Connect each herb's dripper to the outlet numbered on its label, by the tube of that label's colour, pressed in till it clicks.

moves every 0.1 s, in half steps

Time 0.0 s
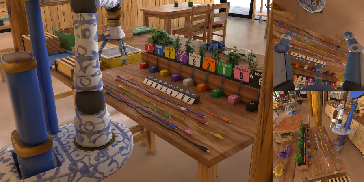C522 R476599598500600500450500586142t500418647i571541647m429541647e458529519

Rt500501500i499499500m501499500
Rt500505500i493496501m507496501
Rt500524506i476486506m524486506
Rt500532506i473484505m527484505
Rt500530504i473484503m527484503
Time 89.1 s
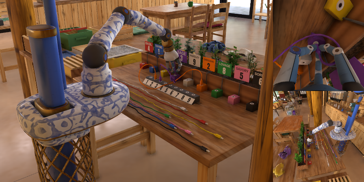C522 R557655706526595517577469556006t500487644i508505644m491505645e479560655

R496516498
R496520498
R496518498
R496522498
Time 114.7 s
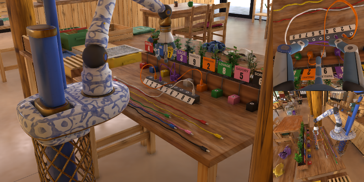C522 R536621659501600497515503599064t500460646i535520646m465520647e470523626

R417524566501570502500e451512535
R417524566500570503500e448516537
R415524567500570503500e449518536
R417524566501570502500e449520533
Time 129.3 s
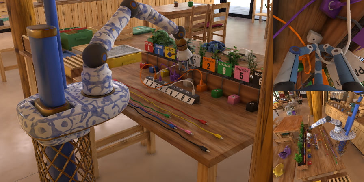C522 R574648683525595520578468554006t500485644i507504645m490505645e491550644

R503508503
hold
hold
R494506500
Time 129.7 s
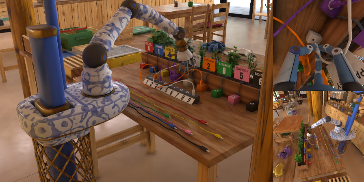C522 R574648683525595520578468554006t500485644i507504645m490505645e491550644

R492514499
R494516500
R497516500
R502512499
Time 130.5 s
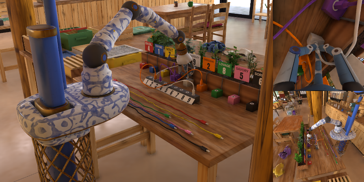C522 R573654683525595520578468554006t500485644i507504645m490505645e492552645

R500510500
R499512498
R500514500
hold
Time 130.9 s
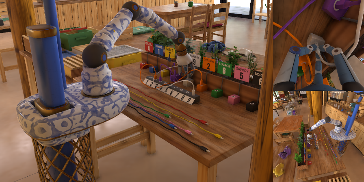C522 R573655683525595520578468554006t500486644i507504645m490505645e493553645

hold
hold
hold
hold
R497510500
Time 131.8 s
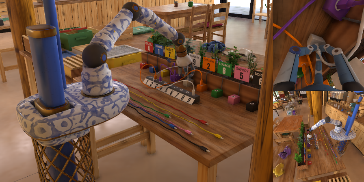C522 R573656683526594521578467553006t500487643i507505645m491506645e493554645

R496530498
R496534498
R497528497
Rt500526482
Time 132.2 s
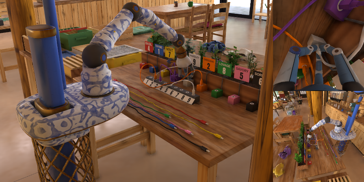C522 R573658683526594521578467553006t500488642i507506645m491507644e494554645

R499528498
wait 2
R497518500
R500508500
R500500500
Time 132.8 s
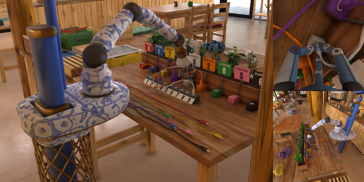C522 R573658683525595520578468554006t500487642i507506645m491507644e493554645

R500494500
R500492500
hold
R500494500
hold
Rt500527482i464478462m536479465
Rt500516490i475485477m525485479
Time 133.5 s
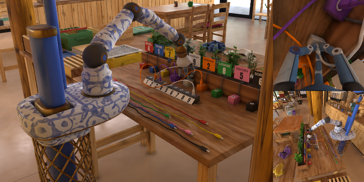C522 R573657683525595520578468554006t500486643i507505645m491506645e493554645

Rt500493500i503501496m498501497
Rt500476503i525514501m477513502
Rt500473503i529517501m473516502
Rt500478503i528516503m475515503
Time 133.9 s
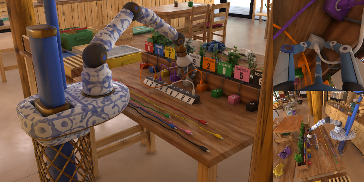C522 R573656683525595520578468554053t500463646i528516646m471517646e493554645

Rt500492501i514509501m488507501
Rt500499500i507505500m497502500
hold
hold
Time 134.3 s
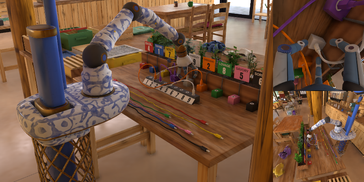C522 R573657683525595520578468554067t500459647i538521646m464521647e493554645

R500496500
R496478498500500503500i501501500
R489456494497500505500i500501500e483482499
R477436483491500511500i499500500e475472498
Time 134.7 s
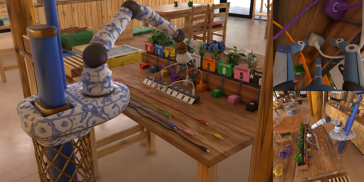C522 R572650682523596519579471554068t500459647i538522646m464521646e492551645

R465422475486500517500e475466492
R457408468484500521500i498499500e477460485
R456398464483498523500e480460480
R466392461486494520500i498499500e485458473
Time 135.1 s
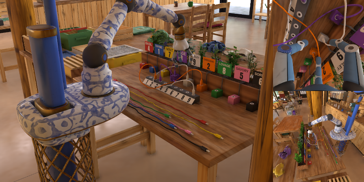C522 R562631675509599508581488557066t500459647i536521646m464521646e486543642

R481394450489488515500e491458465
R499412425494476508500i499499500e498454454
R510438402495464504500
R516474386495456504500
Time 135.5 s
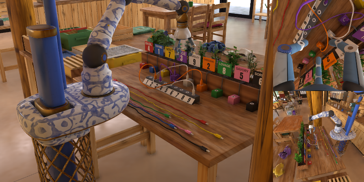C522 R562615661503600506571494570066t500459647i536521646m464521646e485533632

R517504382494454502500
R517526385496452501500
R517536385496450501500
R517540385496450501500
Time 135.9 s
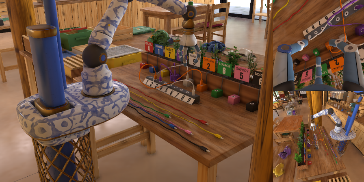C522 R566620634500600504539497592066t500459647i535520646m464521646e490528622

R517542385496452501500e531498465
R517540385494452500500e531502465
R517540385496450498500e533504461
R516540386496450498500
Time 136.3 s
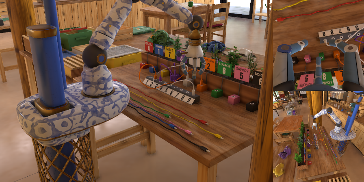C522 R569629609499600501504499600066t500459647i535520646m464521646e497528613

R516542383496450498500
R517542385496450498500
R517544388496452498500
R515550392496454498500
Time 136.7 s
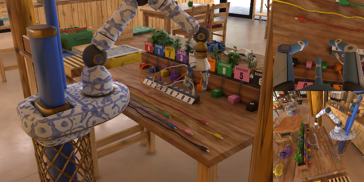C522 R572637588500600499473501596066t500459647i535520646m464521646e505530603

R515558398496456498500
R512564416497462497500e543530458
R509566434499470498500e539532466
R506556455499480498500e530528474
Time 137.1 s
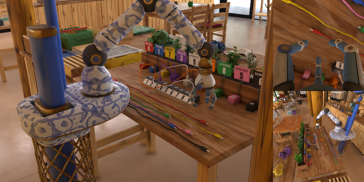C522 R575652569501600498445502584066t500459647i535520646m464521646e514537593

R504544470499486498500
R500524484499492498500
hold
hold
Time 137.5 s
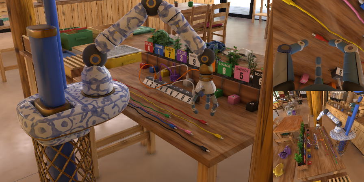C522 R575656566502600497441503581066t500459647i535520646m464521646e517540590

hold
Rt500510500i491495500m509495500
Ri488493501m512493501
Ri488493501m512493501
Ri487493500m513493500
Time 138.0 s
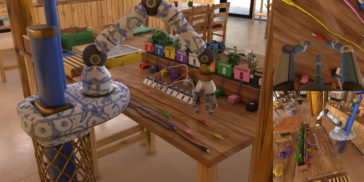C522 R575656566502600497441503581045t500469647i526515647m474515647e517540590

Rt500501500m510494499
hold
hold
hold
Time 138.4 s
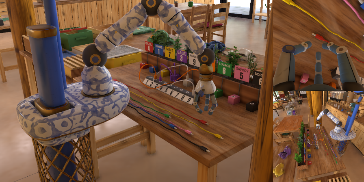C522 R575656566502600497442503581030t500469647i517510647m483509646e517540590

hold
R495514494
R490530488500498500500
R487536485500496500500
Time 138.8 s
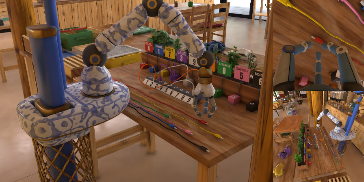C522 R573660564502600497441503580030t500470647i517510647m484509646e518541589

R488534486
R492528494
R497522497
R500516500
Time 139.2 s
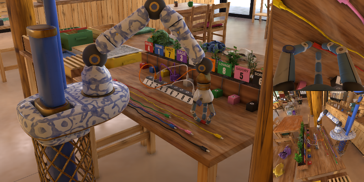C522 R572666563502600497440503580030t500470647i517510647m484509646e520543587

R500512500
R500510500
R498510501t500501500
hold
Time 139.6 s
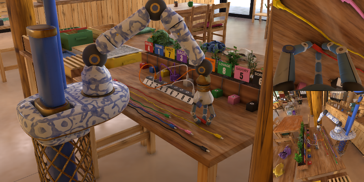C522 R572668563502600497440504580029t500470646i517510647m484509646e521544587

hold
Rt500501501i497498501m503498501
Ri497498500m503498500
Ri497498500m503498500
Ri497498500m503498500
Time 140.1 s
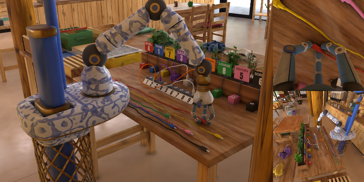C522 R572668563503600497440504580025t500470647i514508647m486508647e521544587

Rt500501500i496498499m502499500
Ri497498499
Rt500501499i496497498m502499499
Ri495497498m504499499
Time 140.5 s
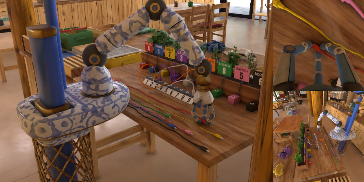C522 R572668563502600497440504580023t500470646i513507647m487507647e521544587

Ri494496497m505499498
Rm506499497
Ri494497497
Rt500502500
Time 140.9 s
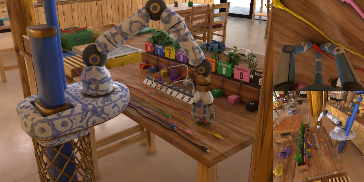C522 R572668563502600497440504580022t500470646i512506647m488507646e521544587

hold
hold
R497502503489500491500
R497502505477500483500
R495500507470500478500t500500501i500501501m500500501
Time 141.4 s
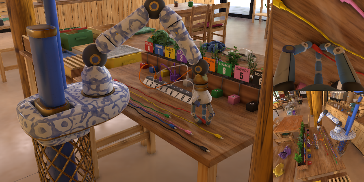C522 R572668563507599492440511580021t500470646i511506646m489507646e520543592

R497498505470500478500i501502501m499500502
R495498504470500478500t500499501
R495498504468500478500t500499500i500501500m499501501
R495500504468500478500
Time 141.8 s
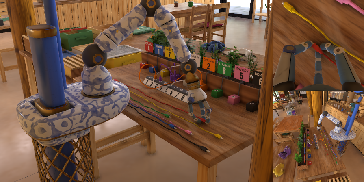C522 R572667563524592468445540573022t500470647i512507647m488506647e516544609

R497500505469500476500m499502500
R495498504469500476500m500502499
R497498505469500476500m500503499
R497498505468500475500t500501500m501501499
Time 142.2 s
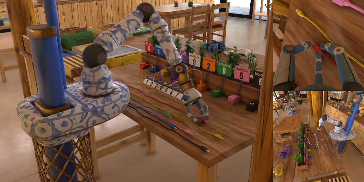C522 R571667564538578450453562562023t500469647i512507647m488508647e510556632

R497498503466500476500m501499500
R497500503468500478500
R498500504470500478500
R498498504481500484500
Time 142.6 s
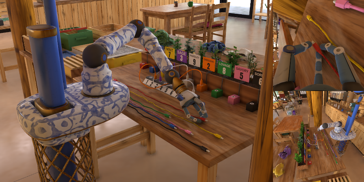C522 R571666564549558435465581546022t500470647i512507647m488508647e497580653

R500498503
hold
hold
hold
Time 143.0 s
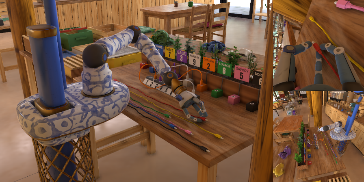C522 R571666564551555433467584544022t500470647i512507647m488507647e494585656

hold
Rt500504500i497499500m503498500
Rt500506500i495497500m504497500
Rt500506500m505497500
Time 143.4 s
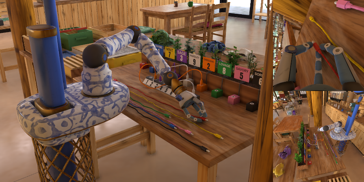C522 R571666565551555433467584544017t500474647i511506648m489506648e494585656

Rt500506500i500500499m500500499
Rt500506500
Rt500506500
Rt500506500
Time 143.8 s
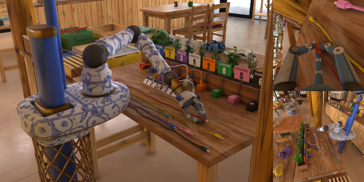C522 R571666565550555433467584544014t500481647i512506647m488507647e494585656

Rt500506500
Rt500507497i492496496m508495496
Rt500518489i475486482m524486482
Rt500529480i464479466m536479466
